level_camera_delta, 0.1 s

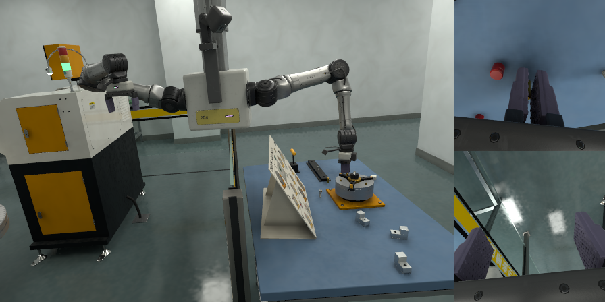R -429 165 1210, 0 100 0, -99 0 14, 94. L 547 600 1426, 0 100 0, 51 0 86, 7. Base. Camera 628, -3 30 95, 100 9 0

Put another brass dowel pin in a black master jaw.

L500486500500500500493
